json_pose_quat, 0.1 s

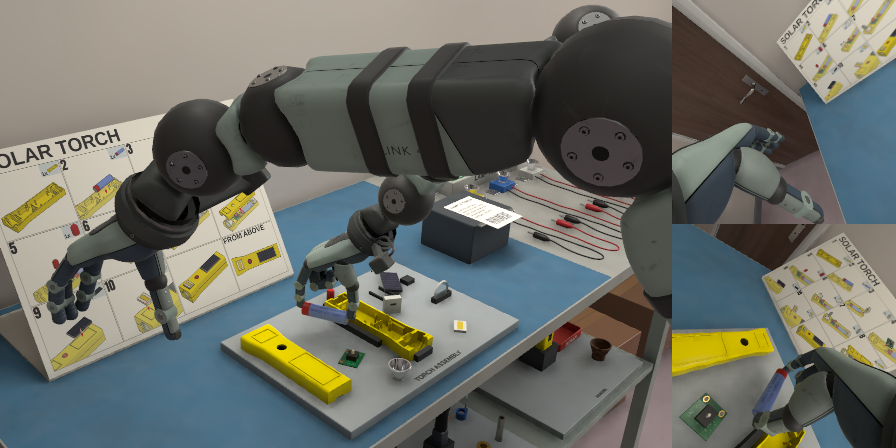R 585 -160 63, 0 0 -100, 100 2 0, 41, tips 13 4 105, 12 77 106, 6 38 52, -9 36 47. L 633 203 242, 0 0 -100, -100 0 0, 81, tips 13 10 103, 18 -89 104, 3 -89 105, -11 -90 102. Base. Camera 258 658 602, 33 -84 -43, -93 -38 3
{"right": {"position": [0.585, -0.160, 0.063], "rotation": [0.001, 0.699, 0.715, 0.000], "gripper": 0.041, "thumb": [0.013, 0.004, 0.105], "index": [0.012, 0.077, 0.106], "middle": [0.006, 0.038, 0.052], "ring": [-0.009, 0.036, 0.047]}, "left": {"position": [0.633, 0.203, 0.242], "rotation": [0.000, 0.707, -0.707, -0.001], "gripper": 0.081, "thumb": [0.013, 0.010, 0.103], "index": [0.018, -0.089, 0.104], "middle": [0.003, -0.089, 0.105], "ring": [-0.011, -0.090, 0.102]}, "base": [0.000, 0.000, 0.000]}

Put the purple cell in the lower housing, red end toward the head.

{"right": {"position": [0.585, -0.163, 0.064], "rotation": [0.002, 0.673, 0.739, -0.002], "gripper": 0.026, "thumb": [0.013, 0.015, 0.105], "index": [0.013, 0.066, 0.106]}}
